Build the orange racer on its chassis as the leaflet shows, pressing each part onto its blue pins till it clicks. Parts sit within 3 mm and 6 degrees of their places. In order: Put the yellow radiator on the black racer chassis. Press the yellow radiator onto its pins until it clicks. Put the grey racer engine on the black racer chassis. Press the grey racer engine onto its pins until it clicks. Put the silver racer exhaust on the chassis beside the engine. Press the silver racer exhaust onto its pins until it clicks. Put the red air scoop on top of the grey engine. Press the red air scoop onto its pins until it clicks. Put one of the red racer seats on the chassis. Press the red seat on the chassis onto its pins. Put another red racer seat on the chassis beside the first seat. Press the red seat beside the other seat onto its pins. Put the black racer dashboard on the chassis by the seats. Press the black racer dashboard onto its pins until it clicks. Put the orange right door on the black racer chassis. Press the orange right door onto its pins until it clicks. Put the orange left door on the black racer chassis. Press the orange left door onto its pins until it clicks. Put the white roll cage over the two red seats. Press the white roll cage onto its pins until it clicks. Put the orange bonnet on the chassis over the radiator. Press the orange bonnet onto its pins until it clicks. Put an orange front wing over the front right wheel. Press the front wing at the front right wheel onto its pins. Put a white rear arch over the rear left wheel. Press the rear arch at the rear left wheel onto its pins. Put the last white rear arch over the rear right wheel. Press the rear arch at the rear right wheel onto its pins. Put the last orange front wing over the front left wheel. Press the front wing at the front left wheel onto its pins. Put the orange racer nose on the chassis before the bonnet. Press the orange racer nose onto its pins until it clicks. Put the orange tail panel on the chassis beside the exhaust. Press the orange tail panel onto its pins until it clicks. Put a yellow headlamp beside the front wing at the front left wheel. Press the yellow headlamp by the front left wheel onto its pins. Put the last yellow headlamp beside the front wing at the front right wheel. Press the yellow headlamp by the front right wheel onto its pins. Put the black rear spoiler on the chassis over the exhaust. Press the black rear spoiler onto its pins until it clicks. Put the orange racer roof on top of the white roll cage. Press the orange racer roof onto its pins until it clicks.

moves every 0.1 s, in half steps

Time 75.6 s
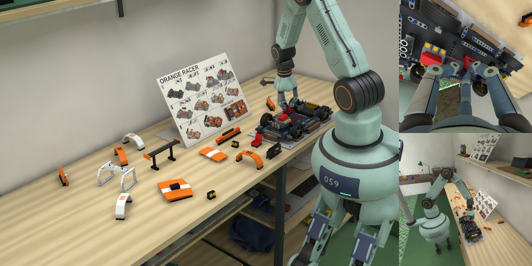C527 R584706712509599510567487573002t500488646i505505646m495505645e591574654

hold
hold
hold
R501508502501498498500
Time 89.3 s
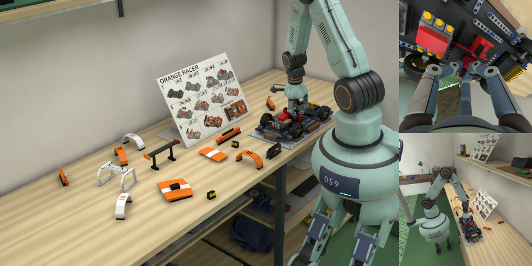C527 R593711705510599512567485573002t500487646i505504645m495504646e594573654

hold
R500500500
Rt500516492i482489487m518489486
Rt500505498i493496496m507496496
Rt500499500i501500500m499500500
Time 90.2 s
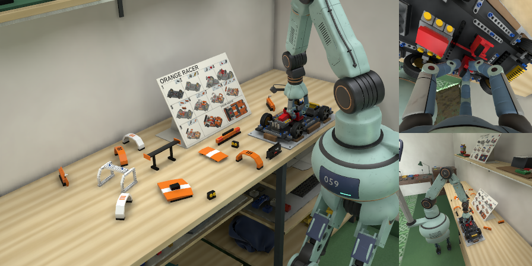C527 R593711705510599512567485573015t500480646i511508646m489507646e594573654

Rt500499500i506502501
Rt500502501
hold
hold
R500498500
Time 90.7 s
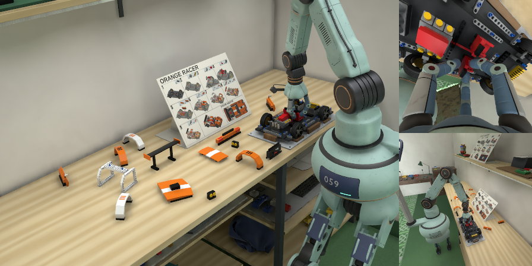C527 R593711705510599512567485573021t500481647i516509646m484510646e594573654

hold
hold
hold
R502506501
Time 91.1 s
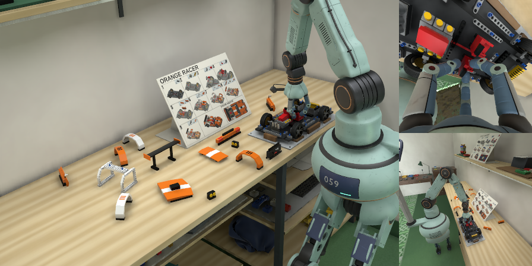C527 R593710705510599512567485573021t500481647i516509646m484510646e594572654

R503516503499502498500
R503524503
R501524502498500499500
R502528501i501501501
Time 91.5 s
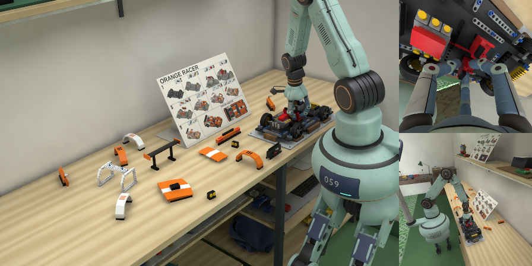C527 R594713705511599512567484572021t500481647i515508645m483509645e593574656

R502530501496500501500
R502532501495500503500i501502503m501500503
hold
R502532501i502503504
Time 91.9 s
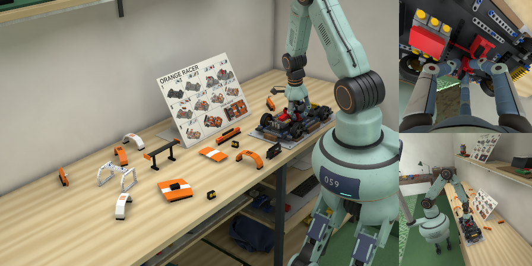C527 R594713705510599511567485572020t500481647i515508645m483508645e593574657

R502534501i502503504m501501503
Rm501502504
R500534500495500503500i502504505
hold
Ri503505505m501502504
R502536501
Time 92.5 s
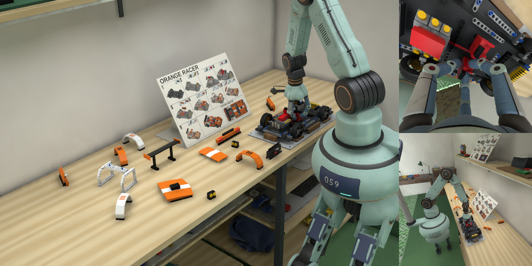C527 R594712705510599511567485572020t500481647i515508646m484509646e593574657

hold
hold
R500502500496500499500t500495499i509509504m496506503
R499498496i510510504m495506503
R499486496498500499500t500496500i507505501m496503500
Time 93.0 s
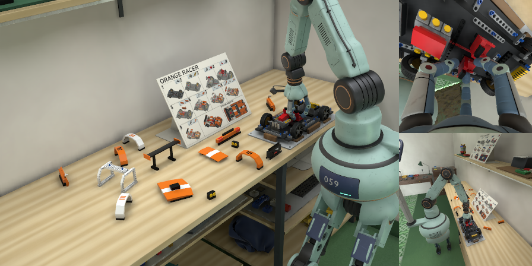C527 R594712705511599509567486573034t500477646i523516650m480513649e593574656

R498462491i500498498m498499498
R494446490500496500500i497496497
R489444487498488499500t500496500i501499498m496501499
R481456472496474499500
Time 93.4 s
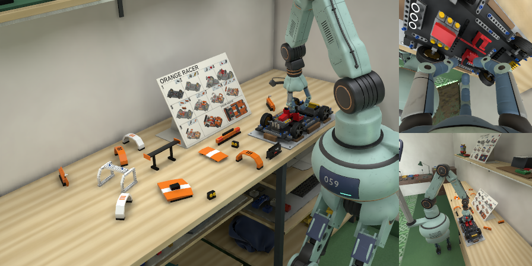C527 R592702703511599510564486575033t500475647i522513647m479512647e595568648

R473472453492460498500
R466480441490448499500
R463480436490442499500
R462484434490440499500
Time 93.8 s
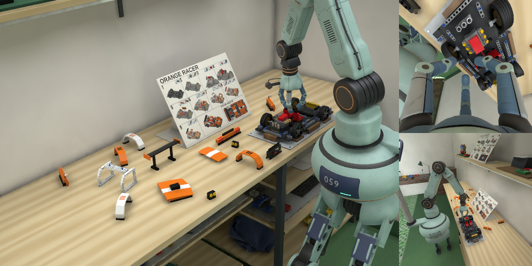C527 R584696689508599507527491596040t500472647i524514647m476514647e595564636

R460492433490440499500
R460502433491442502500
R462508434491442502500
R463518436491442502500
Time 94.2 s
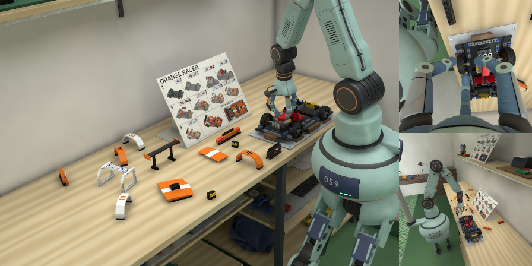C527 R575696674506600504482497598040t500472647i524514647m476514647e593562627

R462526436491440502500
R462534436493442504500
R465538437493444504500
R466536441493446504500
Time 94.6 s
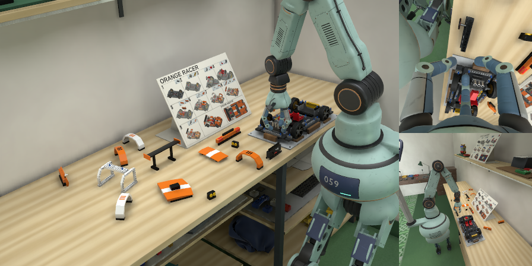C527 R567704660503600501441501581040t500472647i524514647m476514647e587563625

R469536446495452505500
R479538463497468503500
R489538480498482501500
R496522493498492501500
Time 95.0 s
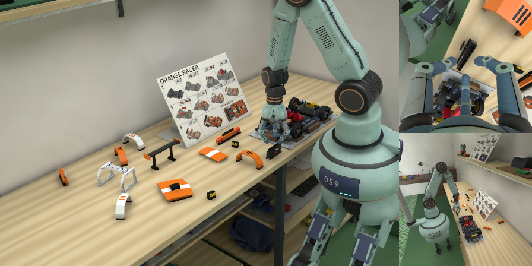C527 R563712653501600500426501567040t500472647i524514647m476514647e579567625

hold
R500500500
R500500500500500500500
hold
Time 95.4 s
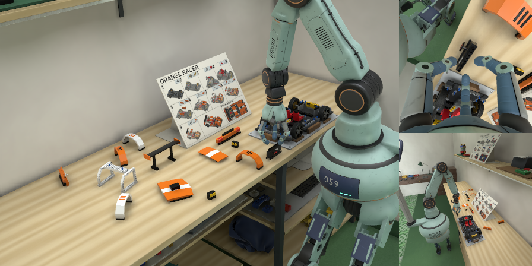C527 R563712652501600499425501566040t500472647i524514647m476514647e578568626

hold
R498522501
R497544503501500502500t500505500i495497500m505497500
R499550504
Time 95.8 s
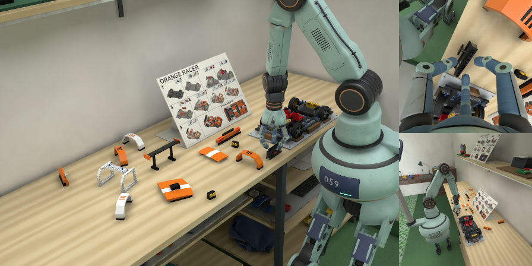C527 R562719653500600500425500566035t500475647i522513647m478513647e574571629

R501544502t500505500i495497500m505497500
R500524500t500505500i494497499m506496499
R500506500t500505500i495497500m505496500
Rt500505500i495497500m505497500
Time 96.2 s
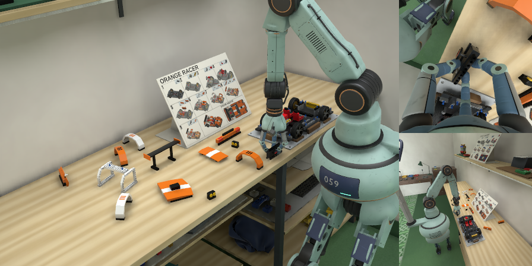C527 R563723653500600500425500566022t500481647i516510647m484509647e569576633

R500500500t500505500i495497500m505497500
Rt500500499i495497499m501499499
Rt500500499i494496499
Ri494496499
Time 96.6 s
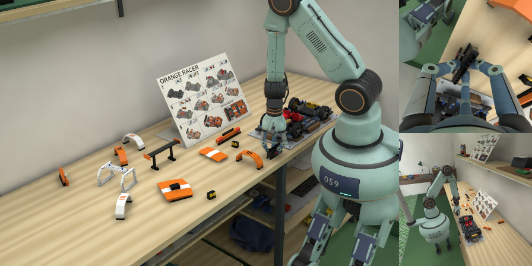C527 R563723653500600500425500566018t500480647i512508647m486508647e569576633

hold
Rt500501500i494496499
R500496500t500510495i488492492m512493494
R498480499t500520490i478485483m523487485
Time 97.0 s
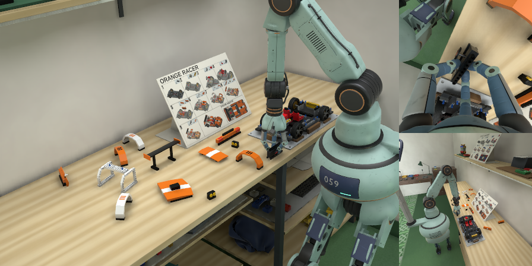C527 R563722653500600500425500566010t500481646i506507646m490506644e570576633

R500464500t500527484i471481473m529483477
R502458501i475481477m522485482
R500462500t500526485i476481478m523485481
R500478500501502498500i476482477
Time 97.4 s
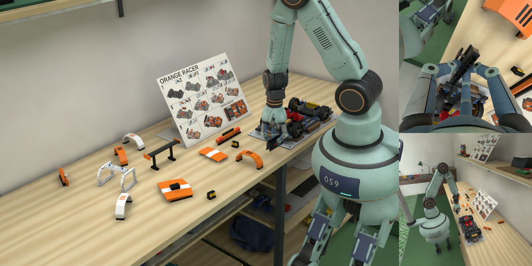C527 R563714653500600500425500566007t500482646i504506644m493506643e577569627

hold
Rt500525486
hold
R501498502
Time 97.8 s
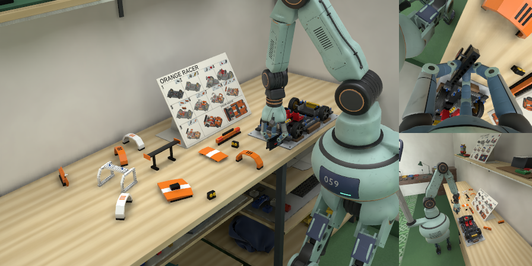C527 R563714653500600500426500567007t500483646i504507644m493506643e577569627

R510488517500510500500
R521476537499522502500
R532466556499532502500
R541456571500540500500
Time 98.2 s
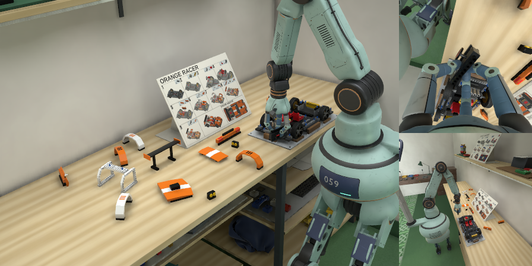C527 R568708663499600499439500580007t500483646i504507644m493506643e583566629

R544452576500544500500
R544454576500544500500
R543458578500544500500
R544464581500546500500
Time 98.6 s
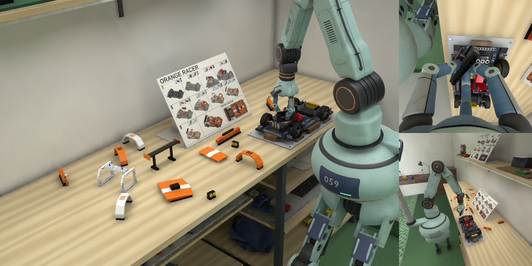C527 R577699678498600499465500594007t500483646i504507644m493506643e593563633

R546470583498548499500
R544478582498546499500
R545486585500548500500
R546492583500548500500
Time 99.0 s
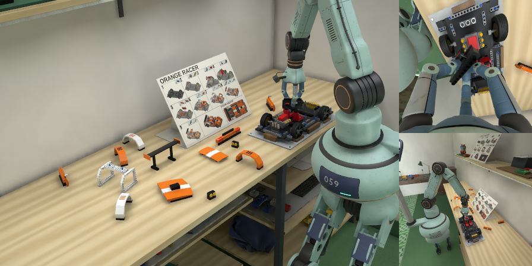C527 R588693698497600498506502600007t500483646i504507644m493506643e599564641

R548498583500548500500
R546506583500548500500
R543518578498546499500
R539530571498544499500
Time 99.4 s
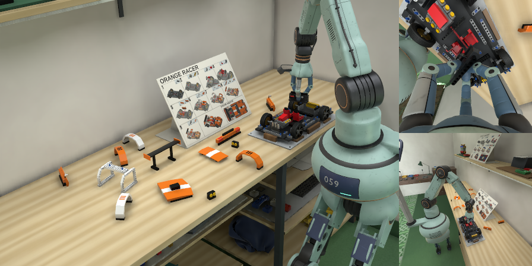C527 R598696716496600498541504591007t500483646i504507644m493506643e604569655

R529550553500540500500
R520566534500534500500
R510564517500524500500
R503550505502514501500
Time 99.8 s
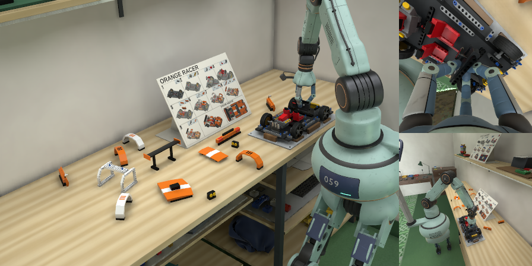C527 R602709723495600497560505580007t500483646i504507644m493506643e606578667

R500526500
hold
hold
hold
R498508501501502498500
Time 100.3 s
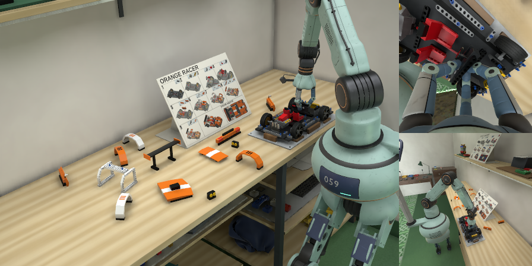C527 R602711723495600499561504579007t500483646i504507644m493506643e606580669

R498514501501502496500
R498514501
R500512500
hold
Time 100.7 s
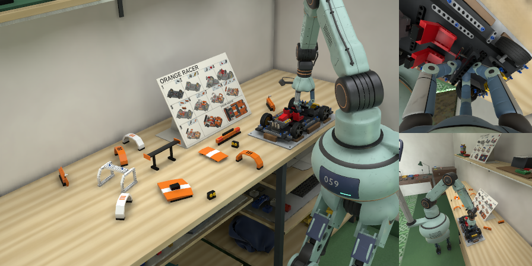C527 R602713723497600499562503578007t500483646i503507644m493506643e605581670

hold
hold
hold
Rt500513494i487490490m513492492
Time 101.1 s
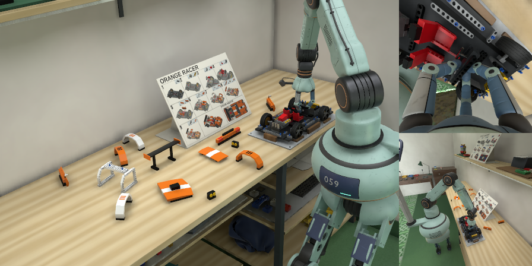C527 R602714723497600499562503578007t500483646i504507644m493506643e605581671

Rt500499500i499500500m501500500
Rt500498500i502501500m498501500
Rt500496500i503502500m497502500
Rt500495500i511505500m493503501
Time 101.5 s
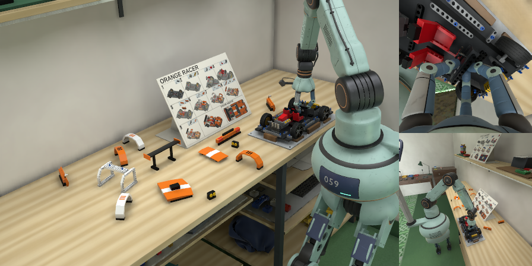C527 R602714723497600499562503578014t500479646i507509645m491508644e605581671

Rt500494500i512504501m492503502
Rt500498500i511503501m492503502
Rt500502500
Ri503500501m496501501
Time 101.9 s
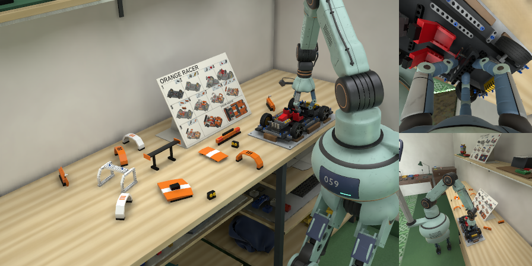C527 R602714723497600499562503578028t500476646i518512646m483511646e605581671

Ri502500501
Rm498501501
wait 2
R500486500
R500470500
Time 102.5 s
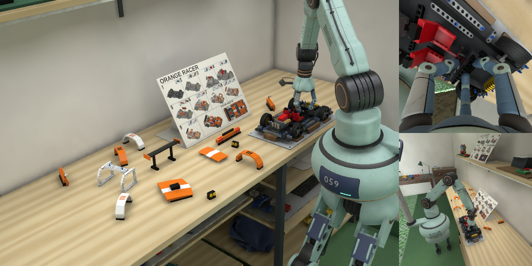C527 R602713723497600499562503578030t500478646i520512647m480512647e605581670

R500464500
R500470500
R500482500498502499500
R500492500498504499500t500504500i496497500m504497500
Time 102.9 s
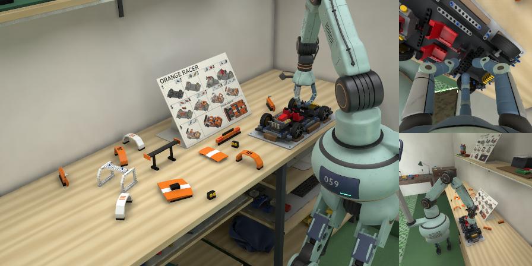C527 R602707723497600499562503578030t500478646i520512647m480512647e605577666

hold
R498498499500502500500t500504501i495497500m505497500
R498498499498504499500t500504501i495497500m505497500
R500498500498504499500t500505500i495497500m505497500
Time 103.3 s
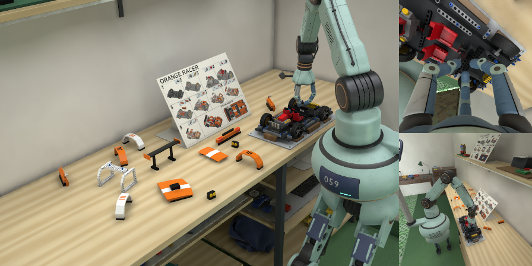C527 R602706723497600498564503576019t500482647i515509647m485508647e605577666

R500500500500504500500t500506500i495497500m505497500
R500498500500504500500t500506500i495497500m505497500
Rt500505500i495497500m505497500
R498498499498502499500t500506500i495497500m505497500
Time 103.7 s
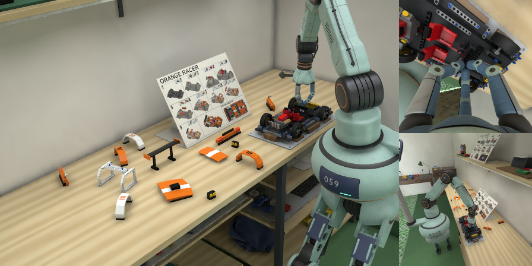C527 R602706723497600498566504575005t500489647i509505647m491505647e605577666

R498498499498504499500t500506499i494497499m505497499
Rt500504498i494497497m506497497
R501498498500502500500t500508495i489493493m511494493
Rt500505498i494496497m507496497
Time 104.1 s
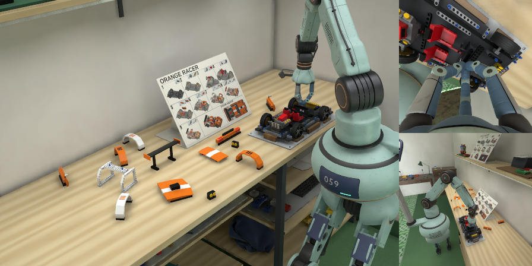C527 R601705722497600497568504573000t500493647i506504647m494504647e605577666

R500500500m506497497
hold
R500502500
R501512498
R499520498
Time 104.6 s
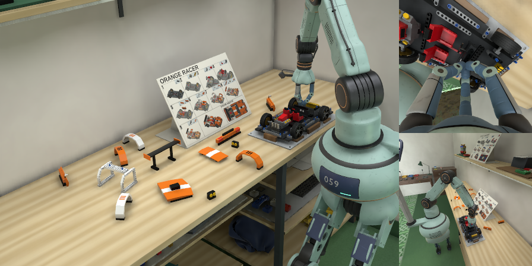C527 R601706722497600497568504573000t500493647i506504648m494504647e605578667

R498522499
R499528498i494497497
R499532498
R499534498t500504497i495498498m506498498
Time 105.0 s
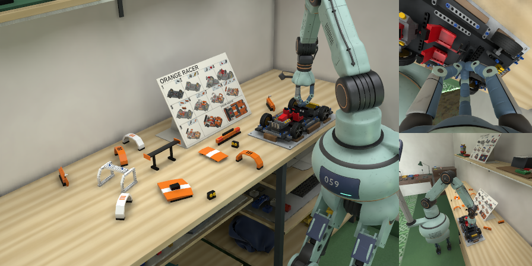C527 R601707723497600498568503573000t500492647i505503646m493502646e605578667

R499534498t500518489i479489486m522489486
R499536496t500530478i466481468m535481468
R499536496499500498500t500537470i460478455m541478455
Rm540479456
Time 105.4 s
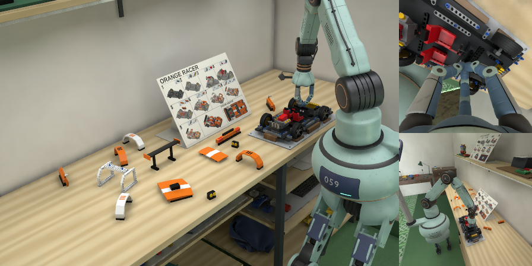C527 R601708723498600498568503573000t500493646i504502645m495501645e605578667

Ri461478456
R499536498
hold
Rt500535471i461478457
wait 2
R502500501496500499500t500532475i464480462m537480462
